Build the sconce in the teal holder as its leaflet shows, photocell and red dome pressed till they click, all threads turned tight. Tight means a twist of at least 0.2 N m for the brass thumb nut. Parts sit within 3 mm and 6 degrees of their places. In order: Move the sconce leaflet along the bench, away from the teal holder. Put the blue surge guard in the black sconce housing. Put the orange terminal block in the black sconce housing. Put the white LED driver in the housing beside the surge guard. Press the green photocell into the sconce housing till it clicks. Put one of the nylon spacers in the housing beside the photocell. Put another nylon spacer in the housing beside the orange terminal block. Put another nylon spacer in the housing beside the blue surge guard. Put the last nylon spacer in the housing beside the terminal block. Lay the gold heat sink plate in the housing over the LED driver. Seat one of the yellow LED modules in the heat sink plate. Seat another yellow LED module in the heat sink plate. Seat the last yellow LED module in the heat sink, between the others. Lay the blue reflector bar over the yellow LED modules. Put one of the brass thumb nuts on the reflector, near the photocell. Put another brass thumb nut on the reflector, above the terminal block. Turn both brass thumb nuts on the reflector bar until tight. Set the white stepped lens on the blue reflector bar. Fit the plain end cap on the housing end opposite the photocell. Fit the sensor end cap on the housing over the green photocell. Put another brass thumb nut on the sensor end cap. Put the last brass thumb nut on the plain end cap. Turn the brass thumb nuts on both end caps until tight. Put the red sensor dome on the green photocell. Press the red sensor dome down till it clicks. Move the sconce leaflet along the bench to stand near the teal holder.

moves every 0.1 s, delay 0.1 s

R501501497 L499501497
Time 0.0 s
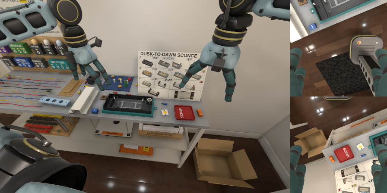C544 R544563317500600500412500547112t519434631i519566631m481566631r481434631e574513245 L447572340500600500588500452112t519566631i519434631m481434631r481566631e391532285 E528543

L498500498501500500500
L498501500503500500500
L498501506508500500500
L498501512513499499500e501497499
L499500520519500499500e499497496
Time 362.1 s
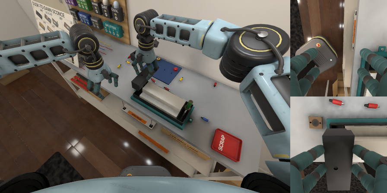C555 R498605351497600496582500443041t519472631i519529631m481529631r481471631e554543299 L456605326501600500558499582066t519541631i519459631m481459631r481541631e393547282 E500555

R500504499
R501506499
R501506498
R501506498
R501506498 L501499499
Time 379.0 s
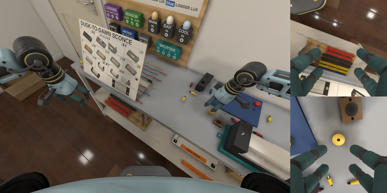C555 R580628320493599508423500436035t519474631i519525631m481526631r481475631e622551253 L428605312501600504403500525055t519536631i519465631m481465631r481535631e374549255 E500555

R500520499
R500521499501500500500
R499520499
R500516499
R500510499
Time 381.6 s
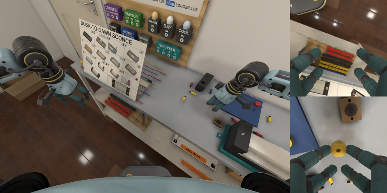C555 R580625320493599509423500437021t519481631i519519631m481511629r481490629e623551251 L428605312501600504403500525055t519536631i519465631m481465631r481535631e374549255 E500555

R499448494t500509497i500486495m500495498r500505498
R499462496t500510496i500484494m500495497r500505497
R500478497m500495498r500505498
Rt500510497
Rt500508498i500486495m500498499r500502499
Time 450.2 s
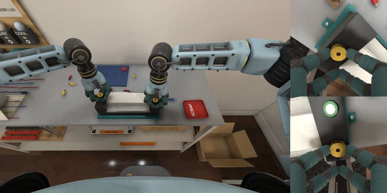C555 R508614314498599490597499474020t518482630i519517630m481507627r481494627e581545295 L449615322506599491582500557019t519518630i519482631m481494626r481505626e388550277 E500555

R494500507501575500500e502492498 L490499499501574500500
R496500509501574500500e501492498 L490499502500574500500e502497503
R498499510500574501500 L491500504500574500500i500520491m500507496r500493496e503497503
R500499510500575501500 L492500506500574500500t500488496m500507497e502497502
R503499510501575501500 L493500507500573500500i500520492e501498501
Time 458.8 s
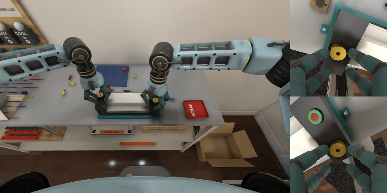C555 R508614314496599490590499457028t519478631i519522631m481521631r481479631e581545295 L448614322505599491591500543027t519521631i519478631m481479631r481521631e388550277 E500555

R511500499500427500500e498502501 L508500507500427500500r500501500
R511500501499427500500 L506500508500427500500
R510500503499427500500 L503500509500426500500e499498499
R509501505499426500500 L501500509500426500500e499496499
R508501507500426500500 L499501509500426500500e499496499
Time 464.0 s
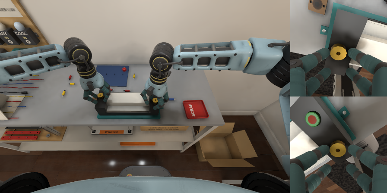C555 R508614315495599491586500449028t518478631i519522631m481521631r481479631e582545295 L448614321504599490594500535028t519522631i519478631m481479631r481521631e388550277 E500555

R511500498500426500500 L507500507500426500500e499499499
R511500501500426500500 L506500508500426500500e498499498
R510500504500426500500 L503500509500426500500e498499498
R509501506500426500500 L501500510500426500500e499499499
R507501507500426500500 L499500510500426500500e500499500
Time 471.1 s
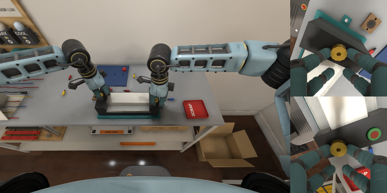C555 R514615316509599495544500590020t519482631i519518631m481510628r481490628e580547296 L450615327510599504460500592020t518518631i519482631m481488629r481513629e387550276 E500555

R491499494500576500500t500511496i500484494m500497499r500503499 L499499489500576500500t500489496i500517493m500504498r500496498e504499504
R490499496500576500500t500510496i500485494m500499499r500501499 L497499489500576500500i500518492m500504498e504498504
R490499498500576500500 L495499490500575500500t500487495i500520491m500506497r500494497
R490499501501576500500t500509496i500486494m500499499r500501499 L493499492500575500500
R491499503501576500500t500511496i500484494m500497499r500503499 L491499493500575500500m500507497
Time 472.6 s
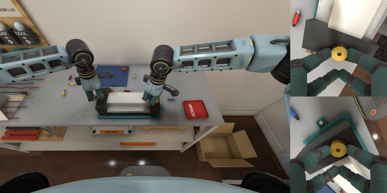C555 R506616321491599506439500421020t518482630i519517631m481506626r481494626e581541294 L442616324490600498523500403019t519519630i519483631m481494626r481506626e389550277 E500555

L500498500
Rt501514495i499480491m500493497r500507497 Lt500487495i501520491m500506497
Ri499479491
Ri499479491
R501499498500500500500i499479491m500493496
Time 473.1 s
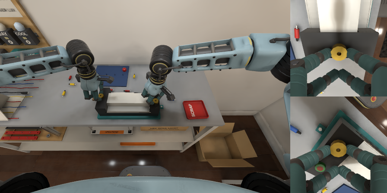C555 R507616322494600508422500438020t518482630i519518631m481506627r481494626e581540294 L442616325489599500499500400019t519518630i519483631m481494626r481506626e389550277 E500555

Ri498479491 Lr500494497
Ri498479491 Li501519491
Ri498479491
R501499498501498500500t500509497i499487495m500496498r500504498 L500499498500498499500t499492498i501512496m500503499r500497499
R502499497501494500500t500501500i500498500m500499500r500501500 L501499498500494499500t500499500i500502500m500501500r500499500
R501498496501482499500t500498500i500502500m500502500r500498500 L501498496500483500500t500502500i500498500m500498500r500502500
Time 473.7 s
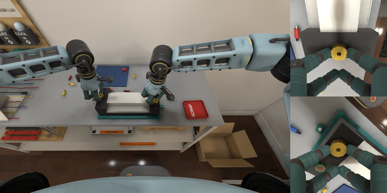C555 R507616322493599508422499438020t518482630i519517631m481506626r481494626e580540294 L442616325489599500499500400020t519518630i519482631m481494626r481506626e388550277 E500555

R499498493500461499500t500497500i500503500m500503500r500497500 L502498493500463500500t500503500i500497500m500497500r500503500
R498498491500441500500 L504498491500445500500
R498498490500429500500 L506498490500434500500
R499499489500425500500t500501500i500501500m500507502r500493502 L507499491500431500500t500499500m500495501r500505501e501500501
R500498488500425500500t500500501m500510503r500490503 L508499492500430500500t500499500m500492503r500508503e500499500
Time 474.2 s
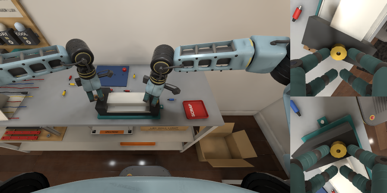C555 R506615320490599503469500405026t518478630i519521631m481509627r481491627e582543295 L442615323491599495552500415027t519522631i519479631m481491627r481509627e389550278 E500555

R502499488499424500500m500510503r500490503 L509498494500429500500t499500500m500492503r500508503e499499499
R505498489500424500500t500499500m500507502r500493502 L510498496500429500500t500501500m500493502r500507502e500501500
R507499491500424500500m500504502r500496502 L511498498500429500500i500499500m500494502r500505502e499501499
R509499492500425501500r500497501 L510499500500429500500r500504501e498501498
R510500494499425500500m500502501 L510499502500429500500m500497501r500503501e498500498
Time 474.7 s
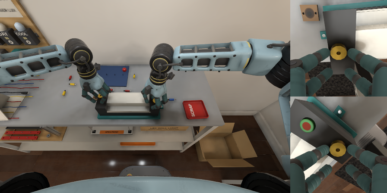C555 R507615315493600493572500431027t518478631i519521631m481520630r481480630e582545295 L446615321500599490600500502027t519522631i519479631m481482630r481519630e388550277 E500555

R511500496499425500500 L509499504500429500500e498500498
R512500499500424500500 L508500506500430500500e499500499
R512500502500424500500 L506500507500430500500m500499500e498500498
R511500504500424500500 L505500508500430500500e498499498
R509501506500425500500 L503500509500429499500e498499498
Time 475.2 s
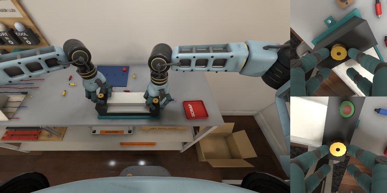C555 R512615314504599490594500534027t518478631i519521631m481522631r481478631e581547295 L450615323509599495549500587028t519522631i519478631m481479631r481522631e387550277 E500555

R507501507500425500500 L501500509500429500500e499499499
R505501508500425500500 L499500509500429500500e500499500
R503501508500433500500 L497500508500429500500e501499501
R502500506500456500500 L495500508500429500500e502499502
L494500506500438500500e502499502
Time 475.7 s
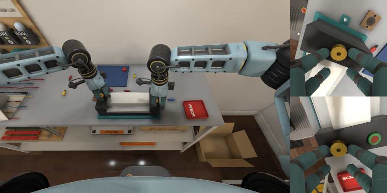C555 R514615318510599499513500599027t518478631i519521631m481522631r481478631e581547296 L450615328509599505449500586028t519522631i519478631m481478631r481522631e387550276 E500555

L496501503500459500500e502499502
hold
hold
hold
R500499498500500500500
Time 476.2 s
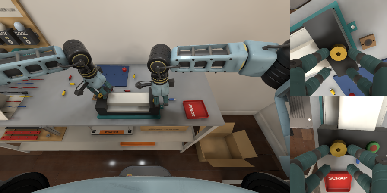C555 R515615319511599501494500600027t518478631i519521631m481522631r481478631e581547296 L448615330505599509410500544028t519522631i519478631m481478631r481522631e387549276 E500555

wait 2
R501500499500504500500t500504500i500495500m500495500r500504500 L501499498500504500500t500496500i500505500m500504500r500495500
R501500497500511500500 L502499498500511500500
R500500494500532500500t500504500r500504500 L504499496500530500500t500496500i500505500m500504500
R499500491500552500500t500503499i500494498m500495498r500504499e500499500 L506499494501549500500t500497499i500507498m500505498r500495498
R497500490500568500500t500510496i500481492m500484493r500515494 L506499492501564500500t500489496i500519492m500516493r500484493
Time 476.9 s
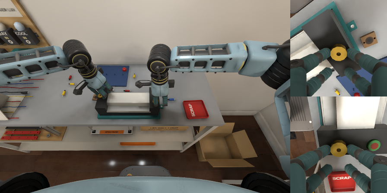C555 R514615318511599499508500600023t518481631i519520632m481518631r481482631e581547296 L449615329506599508417500556023t519519631i519480632m481482631r481517631e387549276 E500555

R495500490500574500500t500517493i500471486m500475487r500525488 L505499490501569500500t499482492i500528485m500525487r500475487
R493499491500575500500t500517493i500471486m500478489r500522489 L504499489500571500500m500521489
R492499493500575500500t500518493m500486493r500515493 L502499489500571500500t500482493i500528487m500514494r500486494e503499503
R491499495500575500500t500517493i500474488m500488494r500512494e502497499 L500499489500571500500t500483494i500526488m500512495r500488495
R490499497501576500500t500516494i500475489m500489495r500511495e502496499 L498498489500571500500t500484494m500511495r500489495
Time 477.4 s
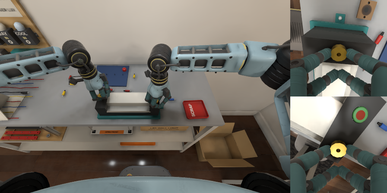C555 R512615314505599490590500543019t518482630i519517631m481505626r481494626e581547295 L451615325511599500501500600019t518518630i519483631m481494626r481505626e387550276 E500555

R490499500500576500500t500515495i500477490m500491496r500509496 L496499490500571500500t500485494i500524489m500510495r500490494
R491499502500576500500t501514495i500478491m500492496r500508496 L494499491501571500500t500487495i500522491m500508496r500492496
R492499505500576500500t501513496i500480492m500493497r500507497 L492499493501571500500t500488496i500520492m500506497r500494497
R494499507500576500500t500512496i500481493m500495498r500506498 L491499494501571501500i500519493m500505498r500495498
R496500508501576500500t500511496i500483493m500496498r500505498 L491499497500571501500t500489496i500518493
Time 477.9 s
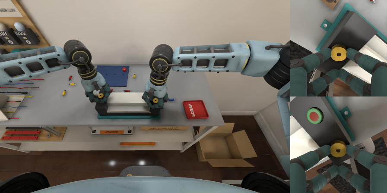C555 R507616315494599491578500438020t519482631i519517631m481505627r481493627e582546295 L448616321506599491587499550019t519518630i519482631m481494627r481505627e388550277 E500555

R498500509501575500500i500484494m500497498r500504498e500492499 L491499499500570501500i500517493m500504498r500496498
R500500510500575499500t500510497i500485495m500498499r500502499e499489499 L491499501500570500500t500490496i500516494r500497498
R502500510500576500500t500509497i500486495 L491499503500570500500t500490497i500515495m500503499r500497499
R505499509500576500500m500498499 L492499505500571500500r500497499
R507500508501572500500i500486495r500501499 L494499506500571501500i500516494r500496498e502497502
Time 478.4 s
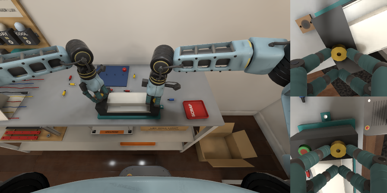C555 R505616319490599502479500402020t518482631i519518631m481506627r481493628e582543295 L444616322495599491587500450020t519518630i519482631m481493627r481506627e389551278 E500555

R506500505501551500500 L496499507501571501500r500497498e500496500
R504500502500527500500i500487495 L497499508501567500500i500515495m500502499r500497499e499496499
L499499506500548500500
Rt501510497i500485494r500503499 Lt500492497i500514495m500501499r500499499
Ri500484494m500497499r500504499 Li500513495m500501500r500499500
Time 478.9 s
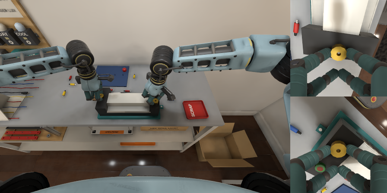C555 R507616322493599508422500437020t518482631i519518631m481506627r481492627e581541295 L442616325490600500507500400020t519518631i519482631m481493627r481506627e388550278 E500555

Lt499492498m500501500r500500499
Lr500499500
Rt500509497m500498499r500502499 Lm500502499r500498499
R501499498501498500500t500505499i500492498m500499500r500501500 L500499498500498500500t500496499i500507498m500501500r500499500
R501499498501494500500t500499500i500499500m500500499r500500499 L500499498500495500500t501500500i500499500m500499500r500499500
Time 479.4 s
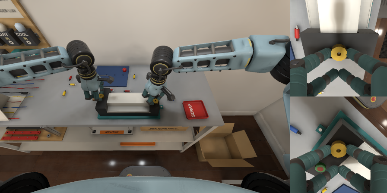C555 R507616322493599508422500437020t518482631i519518631m481506627r481493628e581541295 L442616325490599500500500400020t518519631i519482631m481493628r481507628e389550278 E500555

R500499496500480500500t500498500i500502500m500502500r500498500 L501499496500481500500t501502500i500498500m500498500r500502500
R498499494500459500500t500496500i500504500m500504500r500496500 L502499493500460500500t500504500i500496500m500496500r500504500
R497499492500441500500 L504498491500441500500
R497498491500432500500 L506498490500432500500
R498498489500429500500t500501500i500500499m500508502r500493502 L507498491500429500500t500499500m500493502r500508502e500500500
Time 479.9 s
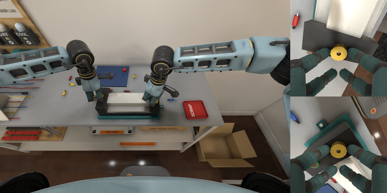C555 R506616321491599505452500412028t518478631i519522631m481509627r481489628e582543295 L442616324491599496538500407028t519522631i519478631m481489628r481510628e389551278 E500555

R500499488500429500500t500501500m500510503r500491503 L508499492500429500500t500499500m500491503r500509503e499499499
R502499489500429500500m500509503 L509498495500428500500r500509503e499499499
R505499489500429500500m500506502r500494501 L510498496500428500500i500501500m500494502
R506499491500429500500m500504501 L511498499500428500500r500504501
R508499492500429501500r500498500 L511499501500429500500
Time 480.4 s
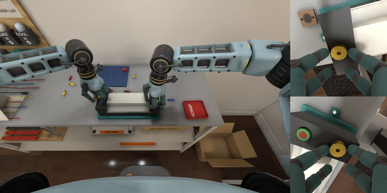C555 R506616316492600494552499414027t518478631i519522631m481519630r481480630e582546295 L446615321499600490599500487028t519522631i519477631m481481631r481520631e388551277 E500555

R509499494499429500500 L511499503500429500500e499500499
R511500496499429500500 L509500504500429500500m500499500e498498498
R511500498500428500500 L508500506500428500500e498497498
R511500500500429501500 L506500508500428499500e498499498
R510500502500429500500 L504500509500428499500e500498499
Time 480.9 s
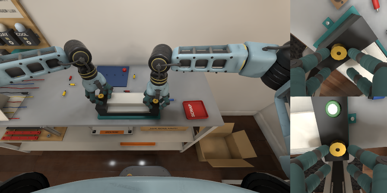C555 R510616314501599489600499502027t518478631i519522630m481522631r481479630e581548295 L450616323508600494560500580027t519522631i519478631m481478631r481522631e388551277 E500555

R509500504500429500500e497499501 L502500509500429500500e500499499
R508500506500429500500 L499500509500429500500e499499499
R507499508500429500500 L497499509500429500500
R505501508500429500500 L496501508500428500500
R502502509500429500500 L494501506500428500500
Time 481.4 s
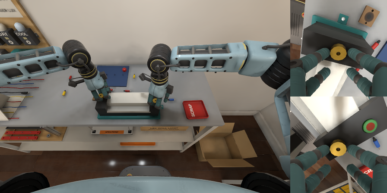C555 R514616316509599495548500588027t518478631i519522630m481522631r481479630e581547296 L450616327509599504460500592027t519522631i519478631m481478631r481522631e387550276 E500555

R501501508500441500500 L495500505500441500500
R500500505500463500500 L497500502500464500500
hold
L500499499500496500500
L500499499
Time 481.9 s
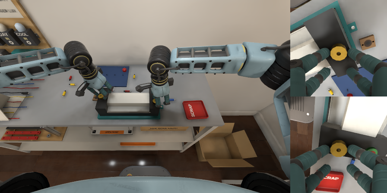C555 R514616320510599502476500597027t518478631i519522630m481522631r481479630e581548296 L448616330504599509409500541027t519522631i519478631m481478631r481522631e387551276 E500555

hold
Rt500505500i500496500m500496500r500504500 Lt500495500i500506500m500505500r500495500
L500499499501500500500
Rt500505500m500496500 Lt500495500i500506500m500505500r500495500
Rt500499500i500501501m500496501r500504501 Lt500499500i500502499
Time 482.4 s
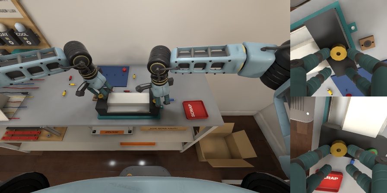C555 R514616320510599502475500597023t518481631i519520631m481519631r481481630e581548296 L448616330504599510409500540022t519519631i519480632m481481631r481519631e387551276 E500555

R501500499i500501500m500496500 Lt500490496i500516494m500513495r500487495
Rt500502500i500498500m500499500r500499500 Lt500482492i500529486m500525488r500475488
Rt500512497i500485495m500487495r500512495 Lt500477488i500536479m500530482r500470482
Rt500520491i500472487m500475487r500525487 Lt500479489i500535480m500520487r500480487
Rt500525487i500465480m500470481r500531481 Lt500478490i500535481m500519488r500481488
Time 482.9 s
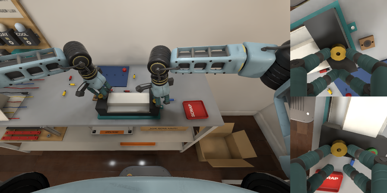C555 R514616320510599502475500597021t518482631i519520631m481513630r481485630e581548296 L448616330504599510409500540019t519517630i519482631m481495627r481505627e387551276 E500555

Rt500522489i500467482m500480487r500520487 L501499499
Rt500521490i500468483m500482489r500518489 Li500537479m500520487r500480487
Rr500519489
hold
Li500536480m500520488r500480488
R501499499500502500500 L501499499500500500500
R501499498500511500500 L501499499500503500500
R501499496500521500500 L502499498500510500500
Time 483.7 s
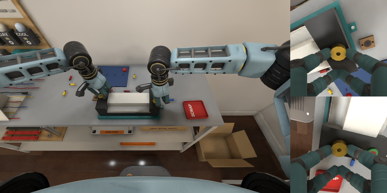C555 R514616319510599502477500597019t518484630i519519631m481505627r481494627e581548296 L448616330505599510409500541018t519517630i519482631m481495627r481505627e387551276 E500555

R501499495500529500500 L504499497500529500500i500535481m500519488r500481488e500497500
R501499495500532500500 L506499494500548500500
R500499495500533500500 L507499492500562501500
R500499495500533500500 L506499491500567501500
R499499495500533500500 L504499490500568501500
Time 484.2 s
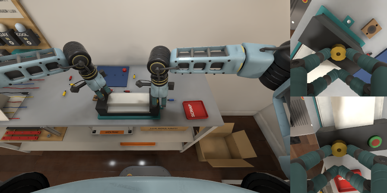C555 R514617318511599498518500598019t518484630i519518631m481505627r481494627e581548296 L450617328509599506445500583018t519517630i519482631m481495627r481505627e387551276 E500555

R499499495500531500500 L502499489500568500500
R499499495500526500500e499502500 L500499489501568500500e501500501
R500499496500519500500e500499500 L498499489501566500500e502499501
R500499498500511500500 L497499491501557500500t499479491i500534481m500519489r500482489e502499502
L497499493500545500500
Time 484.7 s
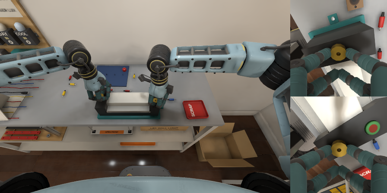C555 R514616316509599494554500584019t518484630i519518631m481505627r481494627e580548296 L450616324510599496539499592018t519517630i519482631m481495627r481505627e387550276 E500555

R501499499 L497499495500537500500
L497499496500533501500
L497499496501532501500
L496499496501532501500i500533482m500518489
L496499497500532500500
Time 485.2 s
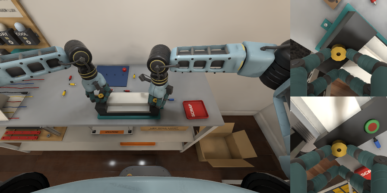C555 R514616316509599494556500583019t518484630i519518631m481505627r481494627e580547296 L449616322506599492582500558019t518517630i519482631m481495627r481505627e388551277 E500555

L496499497500532500500
L496499498500532500500
L496499498500532500500
L496499498500532500500e501497501
L496499499500531500500
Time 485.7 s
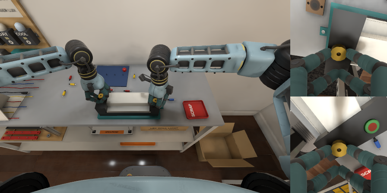C555 R514616316509599494556500583019t518484630i519518631m481505627r481494627e580547296 L447616321502599490599500514019t518517631i519483631m481495627r481505627e388551277 E500555

L496499499501525500500
L497499499501518500500
L499499499500510500500
hold
L500499499
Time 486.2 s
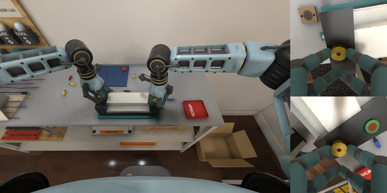C555 R514616316509599494556500583019t518484630i519518631m481505627r481494627e580547296 L446616321499599490599499484019t519517631i519483631m481495627r481505627e388550277 E500555

hold
hold
R500499498501509500500 L499499499501509500500
R499499497501519500500 L498499500501516500500
R499499497500526500500 L498499500500519500500
R498499497500528500500 L498499500500516501500
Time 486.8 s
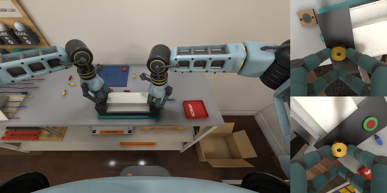C555 R513616315508599493566500575019t518484630i519518631m481505627r481494627e580547296 L445616321498600490596500473019t519517631i519483631m481495627r481505627e388550277 E500555

R498499497500529500500
R498499497501528500500
R499499498500523500500 L500499499500502500500
R499499498500517500500
R500499499500510500500
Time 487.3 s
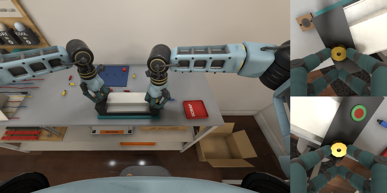C555 R512616314505599490589500545019t518483630i519518631m481505627r481494627e581548296 L445616321496599490593500463019t519517631i519483631m481495627r481505627e389551278 E500555

hold
hold
hold
R500499499500510500500 Lt500484494i500525489m500513493r500487493
R499499499501519500500 Lt500494498i500509497m500505498r500495498
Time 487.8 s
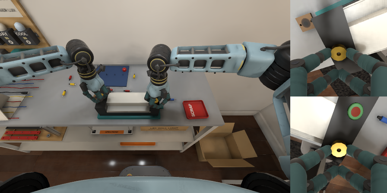C555 R511616314505599490592500539019t518483630i519518631m481505627r481494627e581548296 L445616321496599490593500463019t519517631i519482631m481495627r481505627e389551278 E500555

R498499498501526500500 Lt500501500i500499500m500499500r500501500
R498499499501528500500e502497499 Lt499503500i500497500m500497500r500503500
R498499499500529500500 Lt499504500i500495500m500496500r500504500
R498499499500528500500
R498499499500524500500 Li500498500
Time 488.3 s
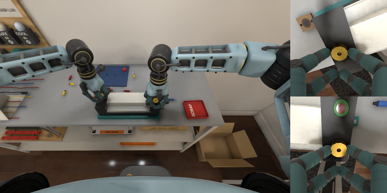C555 R510616314501599489600499503019t518483630i519518631m481505627r481494627e581547296 L445616321496599490593500463027t519522631i519478631m481491627r481509627e389550278 E500555

R499499499500518500500 Lt500499500m500494501r500506501
R500499499500511500500 Lt500499500m500491502r500509502
Lm500491503r500510503
Lm500493502
R502499499 Lt500501500m500495501r500505501
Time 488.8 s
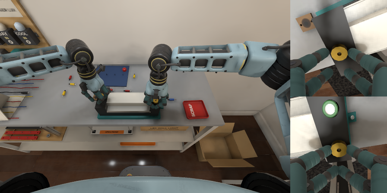C555 R509616314499599489599499483019t518483630i519518631m481505627r481494627e581547295 L445616321496599490593500462028t519522631i519477631m481482630r481518630e389550278 E500555

Lm500497501r500503501
Lm500498501
hold
hold
L502499499
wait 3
R501499499501509500500i499468482
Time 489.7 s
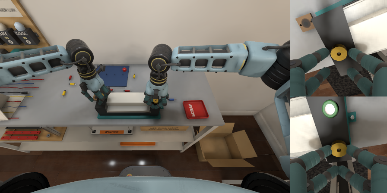C555 R509616314499599489598499483019t518483630i519518631m481505627r481494627e581547295 L445616321496599490593500463029t519523631i519477631m481478631r481522631e389550278 E500555

R499499500501519500500
R498499500501526500500
R498499500500528500500
R498499501500529500500
R499499501500528500500
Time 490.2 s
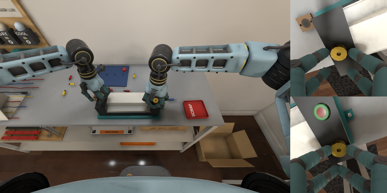C555 R508616314496599490591500459019t518483630i519518630m481505627r481494627e582547295 L445616321496599490593500463029t519523631i519477631m481478631r481522631e389550278 E500555

R499499501500524500500
R500499500500517500500
R501499500500510500500
hold
hold
